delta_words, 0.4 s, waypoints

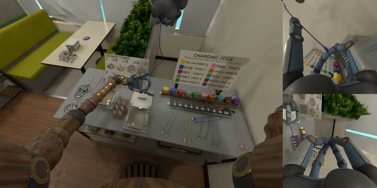R 90 202 563, 1 72 70, 73 -48 49, 11, tips 0 -19 178, 14 -1 179, 1 12 179, -16 -1 179. L 63 607 507, 90 -18 -39, -38 9 -92, 0, tips 0 8 161, 123 0 175, 0 -8 161, -116 0 177. Base. Head 0 54. Camera 885, 0 81 58, 100 0 0

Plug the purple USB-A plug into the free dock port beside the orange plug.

R right 85 down 70 near 22 tipnear 9 cw 1 tipleft 2 close 10t500503498i495499498m498497499r506499497 L right 44 up 1 near 13 ccw 2 tipleft 1t500489491i506500496m500516487r500500500 B500500500 E500500
